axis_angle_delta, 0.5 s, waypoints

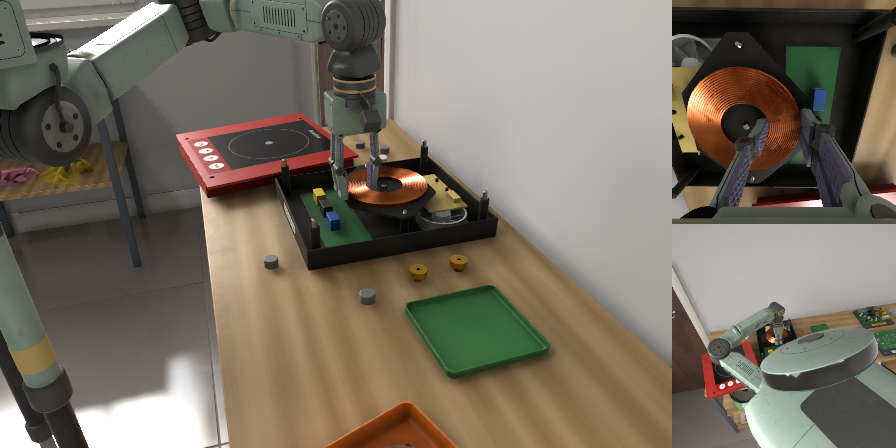R 596 -257 66, 0 0 -100, -87 50 -1, 40. Base. Camera 15 -794 441, 61 62 -50, 70 -72 -3

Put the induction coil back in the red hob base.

position: 0.0 0.0 -0.3; gripper: 2.8
base: 0.0 0.0 0.0
